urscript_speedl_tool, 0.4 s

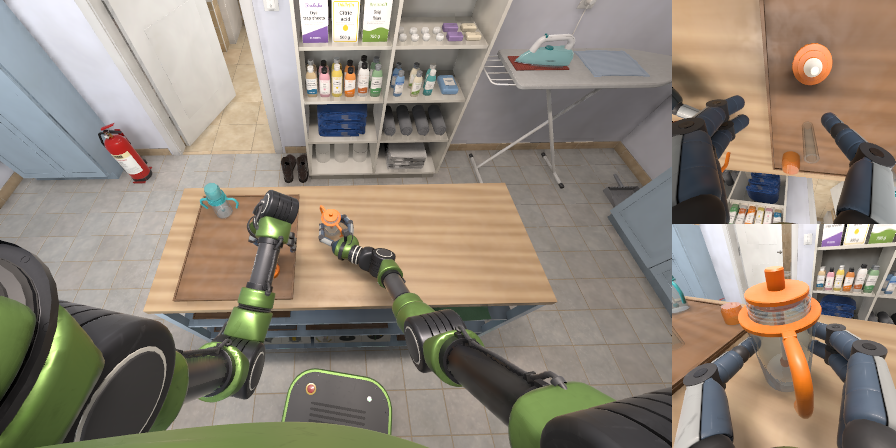R -16 842 540, -42 14 90, 90 -5 43, 51, tips 0 -34 145, 12 33 146, -12 34 146. L -185 786 422, 9 99 8, -99 9 7, 83, tips 0 51 146, 12 -51 147, -12 -47 148. Base. Camera 907, 0 84 54, 100 0 0

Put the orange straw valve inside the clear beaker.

speedl(in_tool([-0.011, 0.184, -0.009, -0.41, 0.12, -0.04]), a=5) # right
rq_move(182) # right
set_thumb([0.000, 0.000, 0.000]) # right
set_index([0.000, 0.000, 0.000]) # right
set_middle([0.000, 0.000, 0.000]) # right
speedl(in_tool([0.067, 0.049, 0.052, -0.12, 0.12, -0.13]), a=5) # left
rq_move(31) # left
set_thumb([0.000, 0.009, 0.001]) # left
set_index([0.000, -0.008, 0.001]) # left
set_middle([0.000, -0.009, 0.000]) # left
set_base([0.000, 0.000, 0.000])
